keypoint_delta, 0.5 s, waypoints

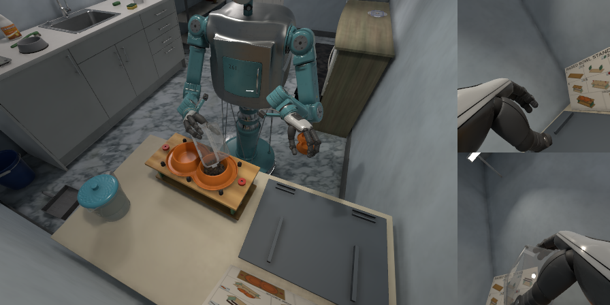R -84 496 516, 73 18 -66, -45 -61 -65, 94, tips 15 -10 123, 21 102 125, 4 96 126. L 233 547 463, 12 77 -63, -51 59 62, 52, tips 15 -13 124, 21 -80 125, 4 -80 125. Base. Camera 787, -2 76 65, 100 3 0

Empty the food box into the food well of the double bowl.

R498504503495480482494506504t500515503i499491502m501488499 L500500500502497497497503503t500500500i500500500m500501500 B500500500
